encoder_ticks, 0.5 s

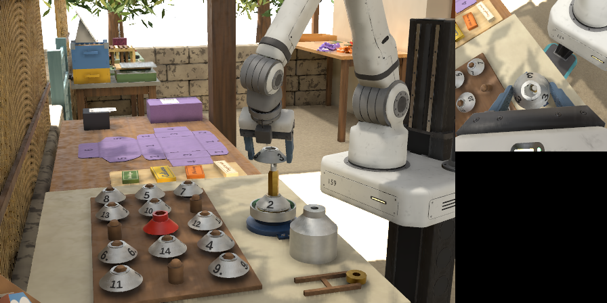R joints -9 18 122 -17 66 -21, 399 -5 162, -36 -34 -87, -66 75 -1, 76. Torso joints 509. Camera 1128 961 511, -52 -81 -27, -84 54 -1
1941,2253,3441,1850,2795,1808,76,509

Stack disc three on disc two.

1939,2263,3457,1858,2775,1821,66,509
